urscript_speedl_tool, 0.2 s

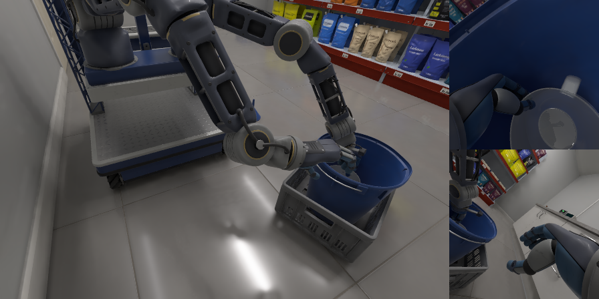R 238 331 334, 56 82 8, 82 -57 11, 45, tips 12 10 104, 18 68 105, 3 68 105, -11 69 102. L 496 590 573, -1 93 -37, -87 -19 -46, 0, tips 13 -32 105, 17 -45 106, 5 -44 105, -11 -39 102. Camera 735, 2 65 76, 100 -3 0

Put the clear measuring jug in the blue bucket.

speedl(in_tool([0.000, 0.000, 0.000, 0.00, 0.00, 0.00]), a=5) # right
rq_move(112) # right
set_thumb([0.000, 0.000, 0.000]) # right
set_index([0.000, 0.000, 0.000]) # right
set_middle([0.000, 0.000, 0.000]) # right
set_ring([0.000, 0.000, 0.000]) # right
speedl(in_tool([0.000, 0.000, 0.000, 0.00, 0.00, 0.00]), a=5) # left
rq_move(233) # left
set_thumb([-0.001, 0.024, 0.002]) # left
set_index([0.004, -0.024, 0.001]) # left
set_middle([0.000, -0.022, 0.001]) # left
set_ring([-0.001, -0.021, 0.001]) # left
